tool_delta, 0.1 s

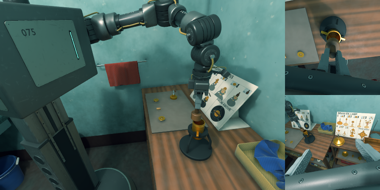R -80 59 -103, 78 47 42, 51 -7 -86, 110. L 208 323 477, 0 100 0, -29 0 -96, 16. Base. Camera 586, -4 48 88, 100 8 0

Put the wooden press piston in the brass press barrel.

R500500500 L502500501500500500484 B500500500
